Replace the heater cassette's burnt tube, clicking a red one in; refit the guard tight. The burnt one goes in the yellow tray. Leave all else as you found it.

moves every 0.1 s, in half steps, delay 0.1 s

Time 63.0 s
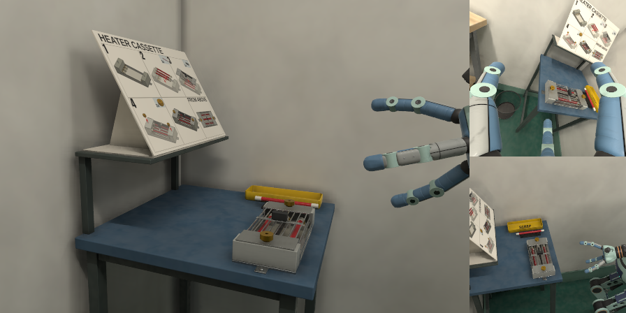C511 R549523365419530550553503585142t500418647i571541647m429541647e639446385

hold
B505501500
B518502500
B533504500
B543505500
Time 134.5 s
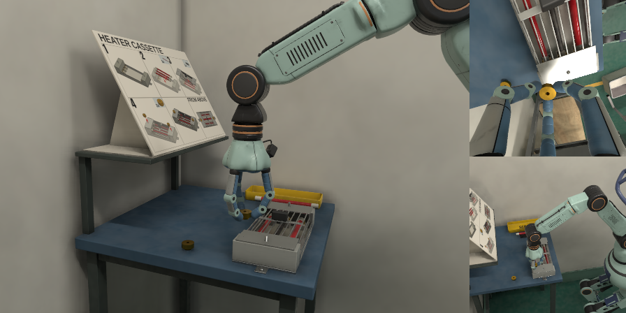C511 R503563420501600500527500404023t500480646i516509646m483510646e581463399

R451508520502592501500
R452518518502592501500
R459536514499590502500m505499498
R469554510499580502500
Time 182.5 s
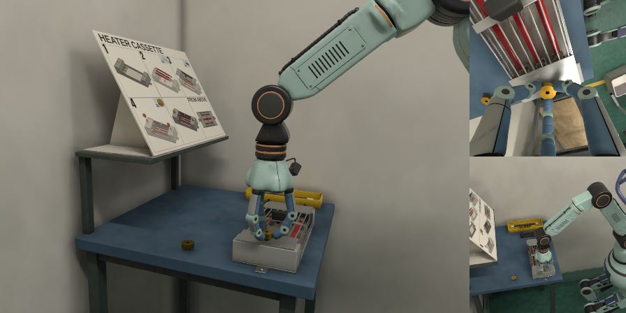C511 R516571415500600500518500402023t500480646i517509646m484510646e586459397

R500502500500622500500
R500502500500622500500
R500502500500622500500
R500502500500620500500
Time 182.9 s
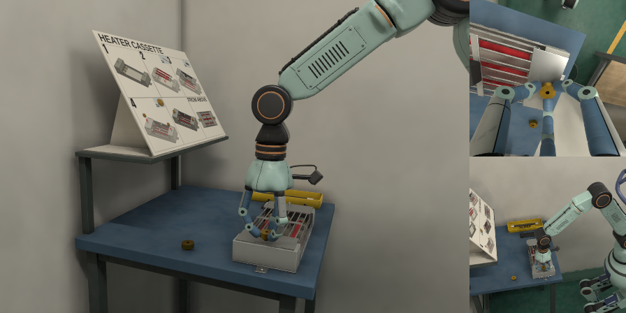C511 R515571415500600500434500424023t500480646i517509646m484510646e586459397

R500502500500622500500
R500502500500622500500
R500502500500622500500
R500502500500622500500
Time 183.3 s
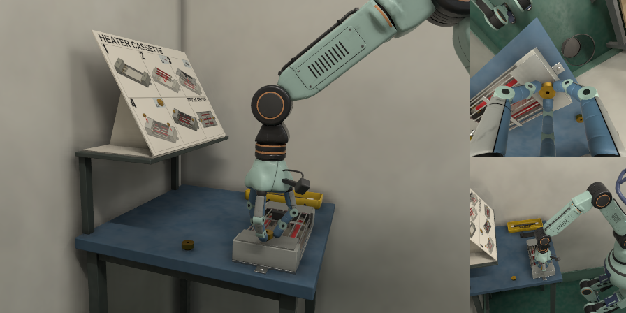C511 R515571415500600501400500504023t500480646i517508646m484510646e585459397

R500502500499620502500
R500502500499620502500
R500502500500622500500
R500502500500620500500t500505498i492497497m506495497
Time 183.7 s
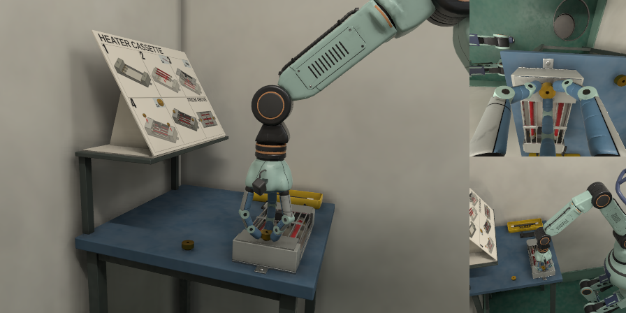C511 R515571415500600500441500580023t500480647i517508646m484509646e585459397

R500502500500622500500
R500502500500622500500
R500502500500622500500
R500502500500622500500
